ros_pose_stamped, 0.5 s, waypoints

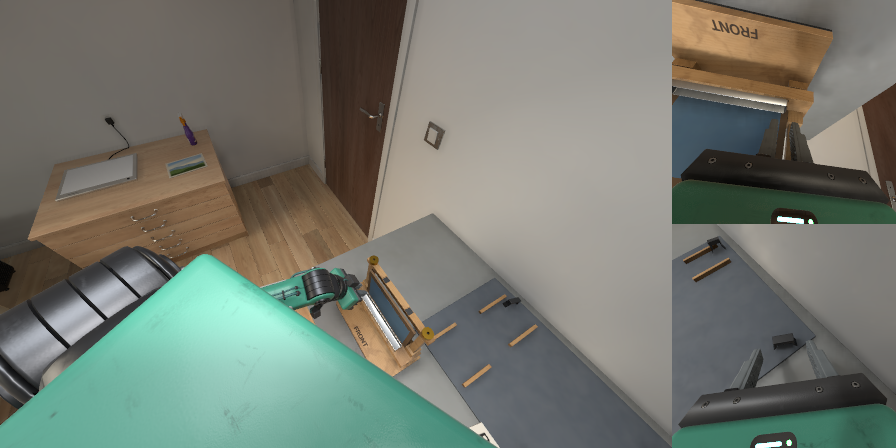R 467 -697 84, 61 36 -71, 52 -86 0, 64. L 440 152 145, 57 -33 -76, 50 87 -1, 18. Base. Head 32 50. Camera 118 39 865, 54 34 -77, 53 -85 0
right_pose: {position: {x: 0.4667, y: -0.6967, z: 0.0839}, orientation: {x: -0.890, y: -0.249, z: -0.369, w: 0.101}}
right_gripper: {position: 0.0643}
left_pose: {position: {x: 0.4397, y: 0.1522, z: 0.1454}, orientation: {x: 0.240, y: 0.905, z: -0.093, w: 0.337}}
left_gripper: {position: 0.0178}
base: {forward: 0.0000, left: 0.0000, turn_left: 0.000}
head: {pan: 0.562, tilt: 0.872}

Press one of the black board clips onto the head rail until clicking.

right_pose: {position: {x: 0.4830, y: -0.6858, z: 0.0577}, orientation: {x: -0.890, y: -0.249, z: -0.369, w: 0.101}}
left_pose: {position: {x: 0.4394, y: 0.1522, z: 0.1448}, orientation: {x: 0.240, y: 0.905, z: -0.093, w: 0.337}}
base: {forward: 0.0000, left: -0.0001, turn_left: 0.001}
